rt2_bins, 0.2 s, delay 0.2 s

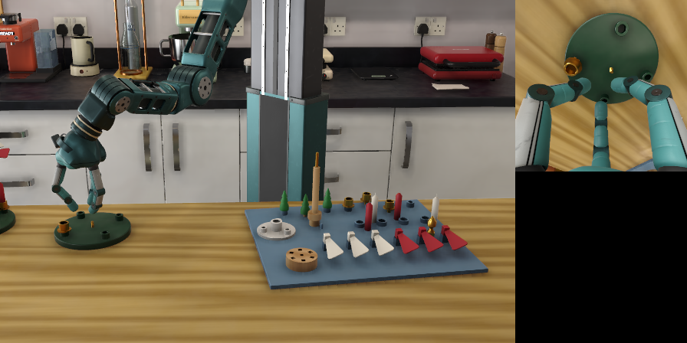R 606 77 79, 0 -1 -100, -88 47 0, 31, tips 0 -24 152, 21 12 152, -21 12 152. Base. Camera 1215 1168 600, -68 -65 -35, -69 72 1

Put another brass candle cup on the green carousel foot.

0 94 145 132 129 128 143 201 128 128 128 128 128 128 128 128 128 128 128 128
